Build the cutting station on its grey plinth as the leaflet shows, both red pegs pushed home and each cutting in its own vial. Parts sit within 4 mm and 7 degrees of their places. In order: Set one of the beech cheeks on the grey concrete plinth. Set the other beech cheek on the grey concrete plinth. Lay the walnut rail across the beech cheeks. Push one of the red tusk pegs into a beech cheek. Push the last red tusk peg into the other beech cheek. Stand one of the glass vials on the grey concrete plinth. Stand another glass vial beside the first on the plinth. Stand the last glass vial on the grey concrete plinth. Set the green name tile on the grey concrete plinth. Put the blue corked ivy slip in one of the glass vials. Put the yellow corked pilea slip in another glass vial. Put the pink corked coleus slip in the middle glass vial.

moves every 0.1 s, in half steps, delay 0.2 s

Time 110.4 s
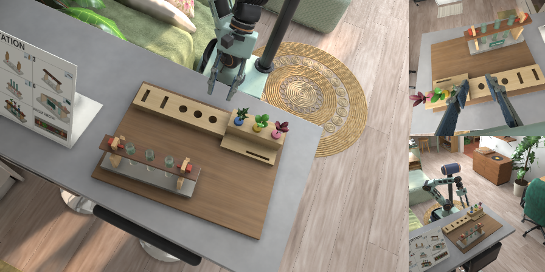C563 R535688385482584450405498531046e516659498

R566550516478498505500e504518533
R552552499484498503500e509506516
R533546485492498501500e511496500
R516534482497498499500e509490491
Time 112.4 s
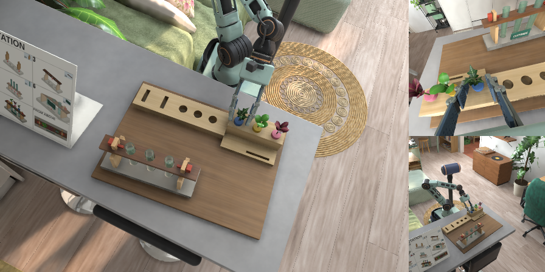C563 R551714377478569431405500531046e523657501

hold
hold
hold
hold
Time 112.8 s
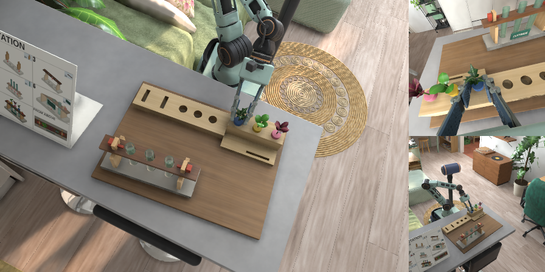C563 R551714377478569431405500531030e523657501

R500482500500500500497
R500462500
R502448499
R502446499
R500446500e493500494
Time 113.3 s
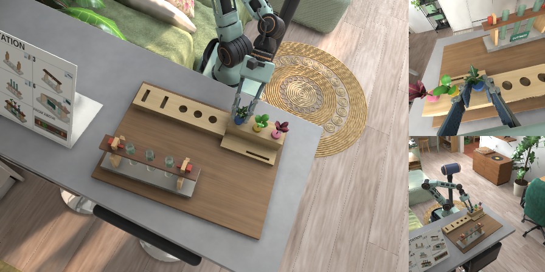C563 R551709377478569431405500531030e523658501

R497446499e492500492
R483448492e495500494
R465452485e493500494
R438456475
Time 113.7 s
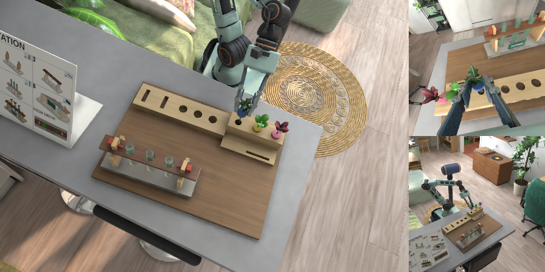C563 R550697376478569431405500531030e521658499

R417462467
R404468462500498500500
R401476461e480502485
R400480462499500503500e478502481
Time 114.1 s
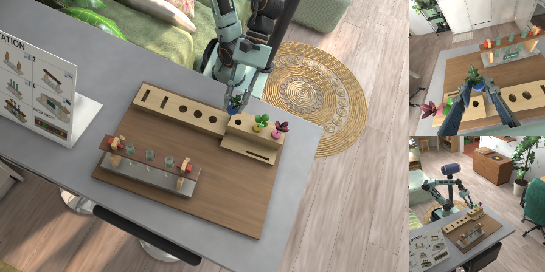C563 R538689372478570432405500531030e520658498

R401482461499500503500
R401484461
R399488460499500503500e480498470
R401490459e474500466
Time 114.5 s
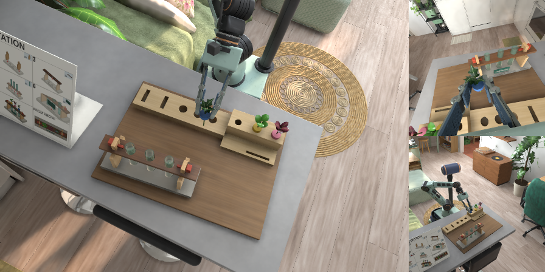C563 R517684363479570432404500529030e515658494

R399490460498498501500
R401490461
R401492461499500503500
R406494461e466510454
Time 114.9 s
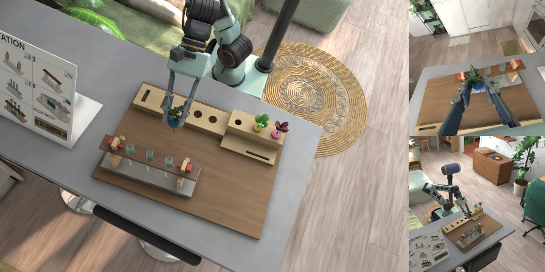C563 R492682354480570432404500528030e508658484

R411496463
R428500471
R454500481
R478498490
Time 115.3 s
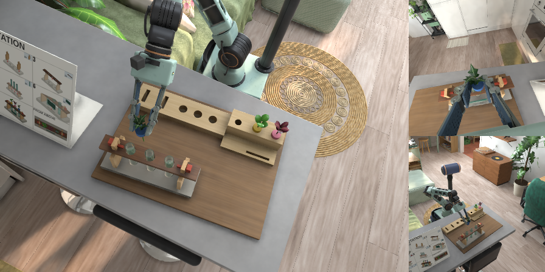C563 R473681347480570432404499528030e502660476

hold
R500498500
hold
R500502500
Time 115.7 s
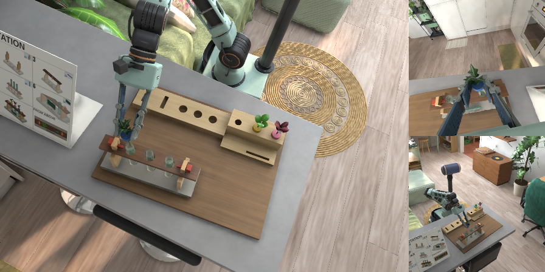C563 R467681344479570432404499528030e500661472

R500512500498500501500
R499524503497500503500
R499538503
R501548502
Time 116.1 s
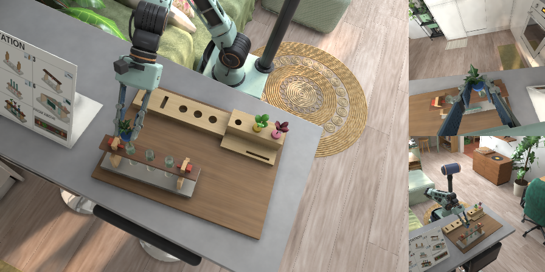C563 R467683344478569431404498528030e500661474

R500550500
R501544502
R500534500e491508509
R500524500
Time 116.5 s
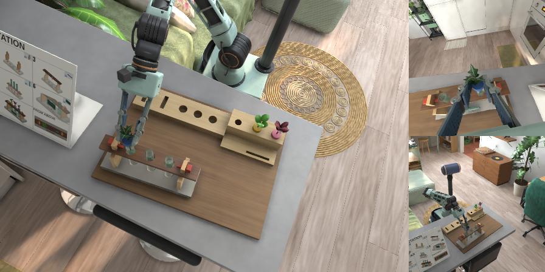C563 R467693344478569431404497528030e500662477

R500520500
R500516500
hold
hold
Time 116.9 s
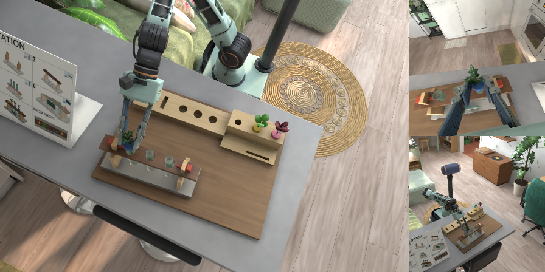C563 R467698344478569431404497528030e499663478

R501500502
hold
R500500500500500500512
hold
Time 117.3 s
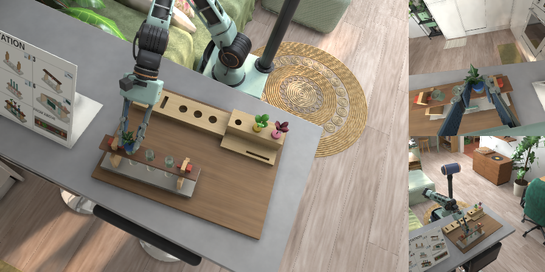C563 R467699344478569431404497528030e499663478

hold
hold
R501498502
R505486515
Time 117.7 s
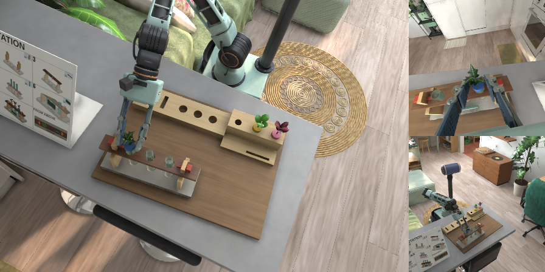C563 R467699344478569431404497528042e499663478

R511470530
R518458545
R524454553
R541460558500496500500e517508552
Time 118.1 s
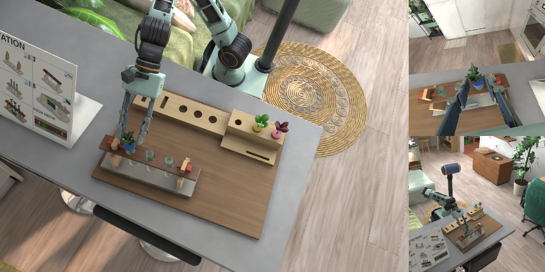C563 R469693350478568431404497528042e501662483

R562468560499494498500e515514557
R577480560499490498500e513518560
R586490556500486500504e511522559
R593498551499486498500e508526553
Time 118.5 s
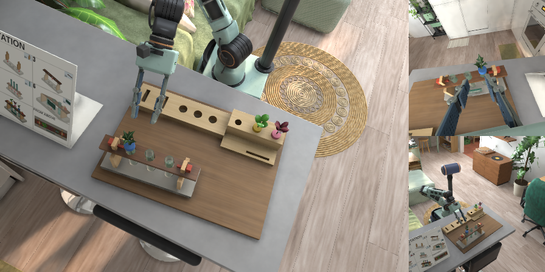C563 R481686363480568429403498524042e505665495

R596504547499486498500e506526548
R596510543499484498500e502526543
R598512542501484497500e499526538
R599516539501484497500e499528531
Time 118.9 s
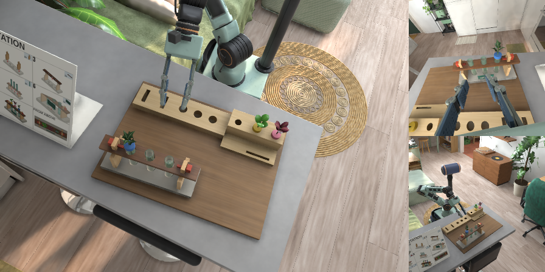C563 R501686373488567426401498514046e507670507

R599518535499484498500e499526527
R600520532499484498500e497522523
R602522531498484496500e495520518
R600524528501484497500e494514511
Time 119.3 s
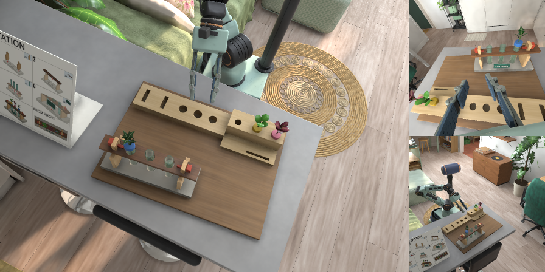C563 R520689381495566425400498505046e508674512

R599526526501484497500e494510505
R600530519499484498500
R599534515498484496500
R596536503501486497500
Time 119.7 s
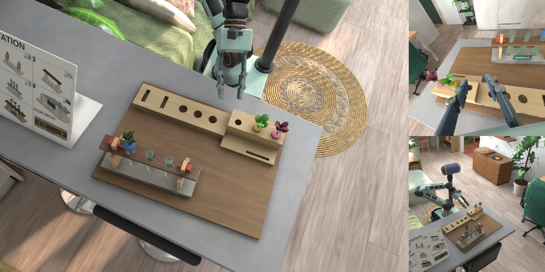C563 R542694386503566425400499494046e508677515

R583536494501490497500e511474480
R558532483e510472478
R535522480e511476480
R517512484e505484487
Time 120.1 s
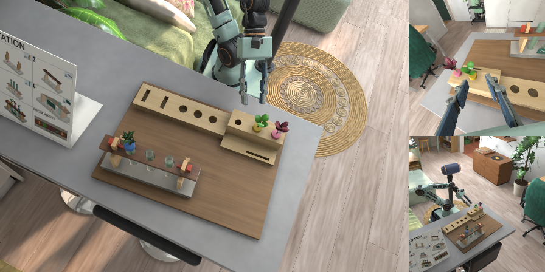C563 R562703386510565425401499487046e511672513

hold
hold
hold
R501516482500498500500
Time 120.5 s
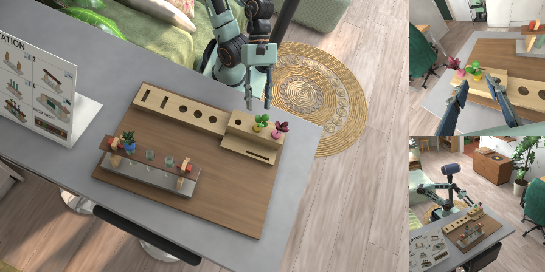C563 R564704384510565425401500486046e512670511

R502530466
R506538456
R506540456
R504532465
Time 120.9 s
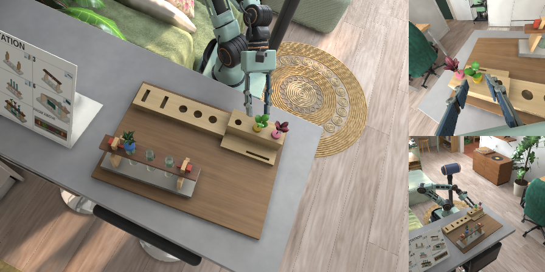C563 R564708379511565425401500485046e513667509

R503520477
R501510488
hold
hold
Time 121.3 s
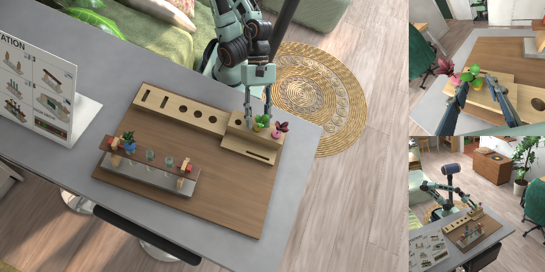C563 R565714372511565425401500485046e519660503

R500500500500500500481
hold
hold
hold
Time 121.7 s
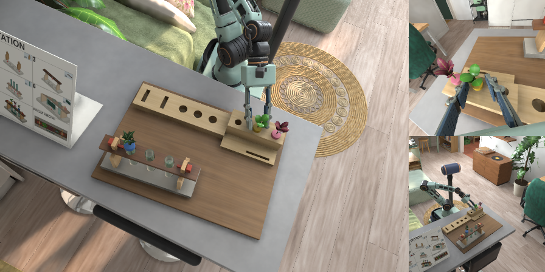C563 R565714372511565425401500485035e519660503

hold
hold
R500480500
R500460500
R500448500e482506495
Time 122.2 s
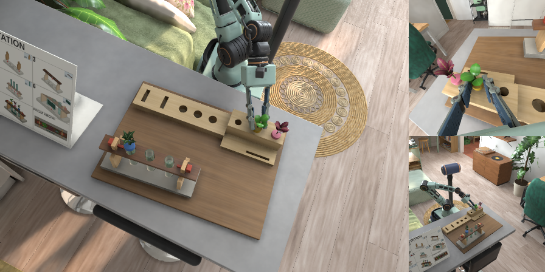C563 R565713372511565425401500485030e519660503

R500446500
R499446498
R498446496
R485448491498502501500
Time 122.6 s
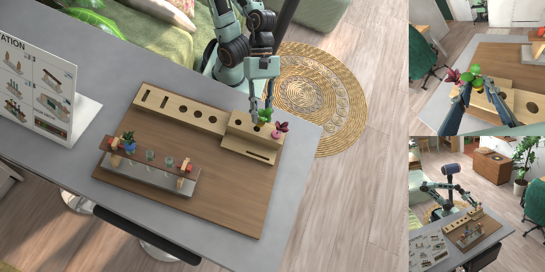C563 R565703372511565425401500485030e516661502

R468450483498504501500
R442454469500510500500e500492485
R421460456500516500500e506484480
R410468450500522500500e518480481
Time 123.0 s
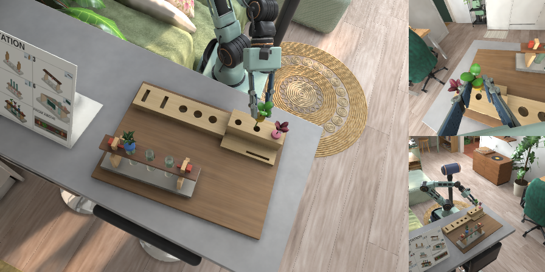C563 R558691368508565425401500489030e516660499

R408474451498524501500
R405480450498524501500
R403482449498524501500
R402484447498524501500
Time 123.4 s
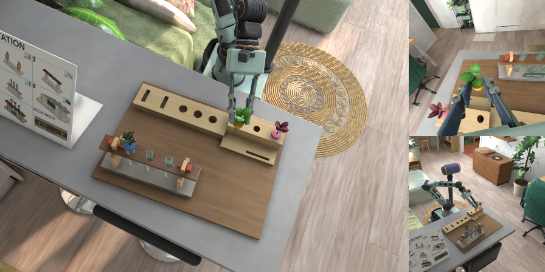C563 R538685358496566425400500505030e520655494

R403488449499524503500e526474455
R403490449501526502500
R405492450500524500500
R408494451498520501500
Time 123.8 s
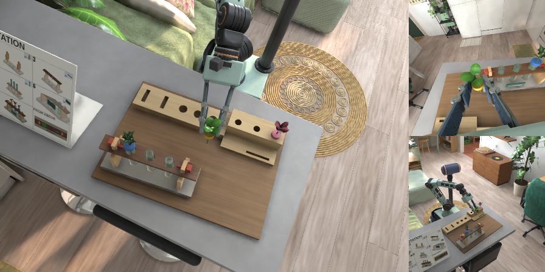C563 R519682348485566426402500520030e525651487

R414496455498516501500
R433498462498510501500e513488455
R453500473499506503500e504494470
R477500488e502498486
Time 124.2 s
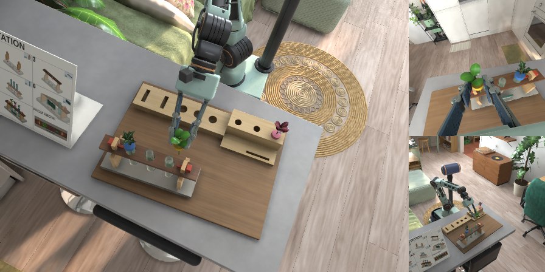C563 R499681337475566429406500534030e531646472

R494500496e503500497
R500500500498500501500
hold
R502502499
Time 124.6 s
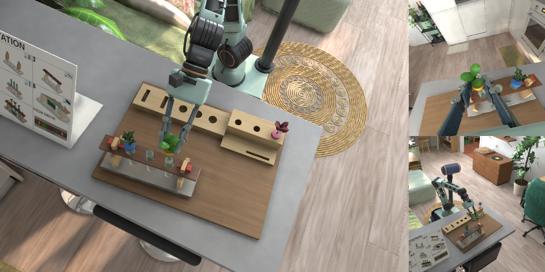C563 R495681336473566430406499535030e531645470

R501512497
R498524496
R499538498
R500546500
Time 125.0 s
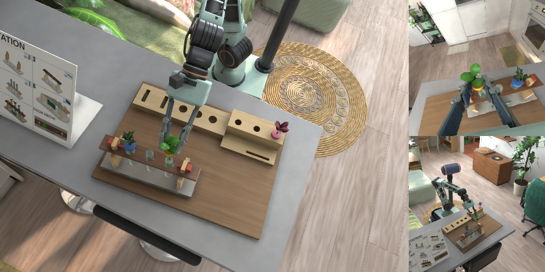C563 R495684335473565429406499535030e532645470

R500548500
R500542500
R500532500
R500522500
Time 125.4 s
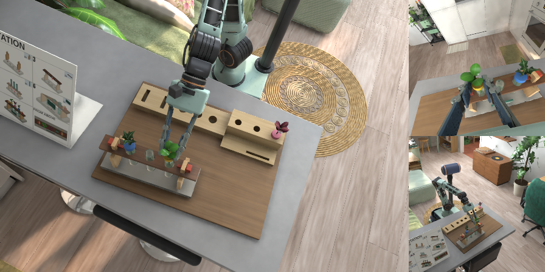C563 R496694335473565429406499535030e533645470

R499520503
R501520502
R498518501
hold
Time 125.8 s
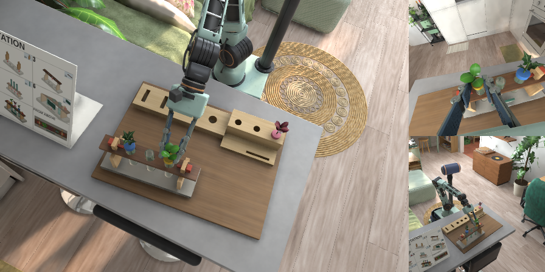C563 R496697335473565429406499535030e533645470

R500508500
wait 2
R501504502
hold
R503506501
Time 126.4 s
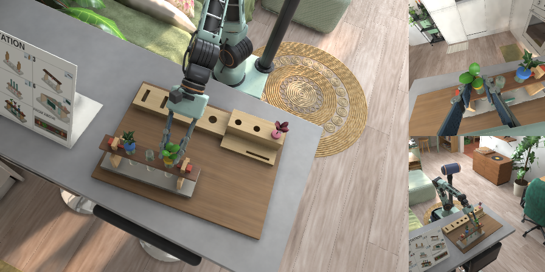C563 R496698335473565429406499535030e533645470

R503508501
R500510500
R500512500
R500514500
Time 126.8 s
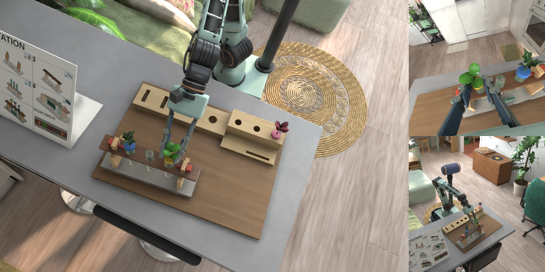C563 R496698335473565429406499535030e534645470

R500514500
hold
hold
hold
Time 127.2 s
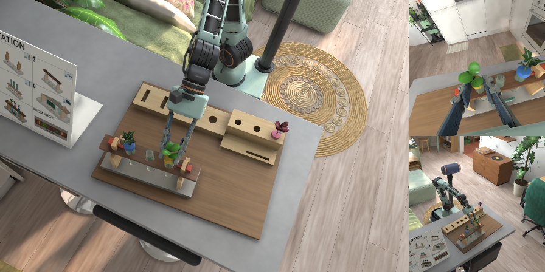C563 R496699335473564428406499535030e534645470

R502506499
R502502499504500500510
R502500499504500498505
R500500500502500499500
hold
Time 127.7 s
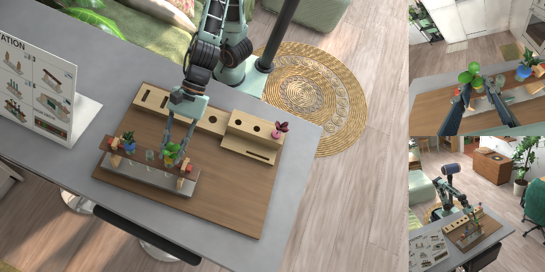C563 R496699335473566430406499535033e534645470

hold
hold
R500500500500500500507
hold
hold
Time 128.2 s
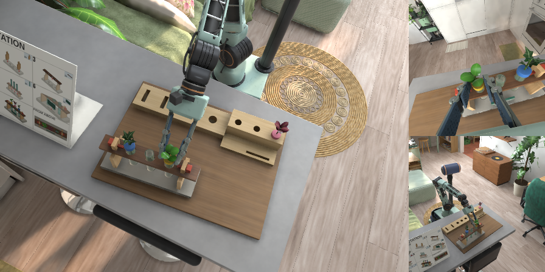C563 R496699335473566430406499535035e534645469

hold
R503492507
R511478524
R517466538
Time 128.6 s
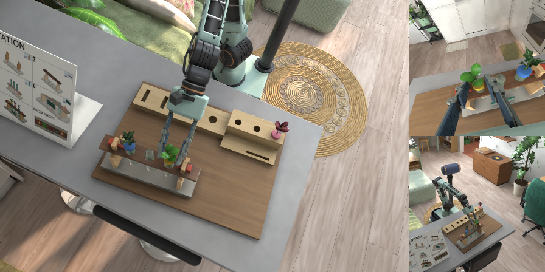C563 R496699335473566430406499535042e534645469

R519460542502498499500e478514545
R527466532510496498500e481510522
R542476516518494496500e491500491
R558492498526490495500
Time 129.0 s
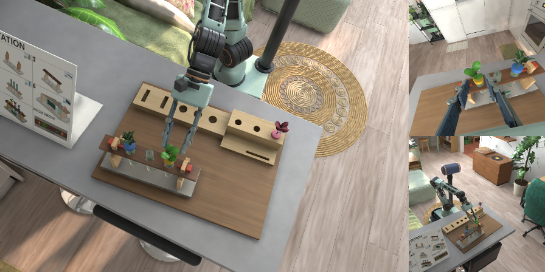C563 R499692342473566430406499534042e531647478

R569506489532486494500
R581514490534486498504
R590522501534490502500
R594526519528494509500
